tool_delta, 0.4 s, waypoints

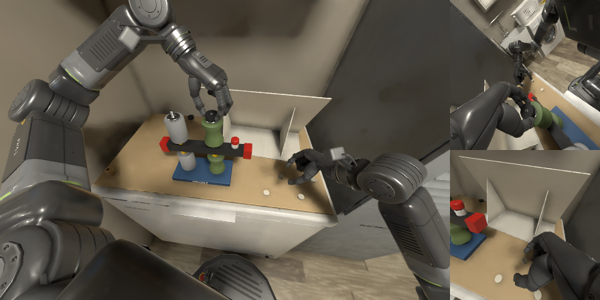R 196 399 268, -50 87 8, 15 0 99, 32, tips 16 15 124, 15 79 125, 6 43 74, -10 40 66, -22 39 59. L -42 221 337, 0 100 0, -94 0 35, 26, tips 17 -27 124, 25 -69 125, 5 -68 125, -10 -43 56, -22 -42 51. Base. Head 23 44. Camera 1358, -2 73 68, 100 2 0

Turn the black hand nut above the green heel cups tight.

R500500500500500500501t501500500i500500500m500500500r500500500l500500500 L500500500500499524485t500467486i497517495m501516493r500500500l500500500 B500500500
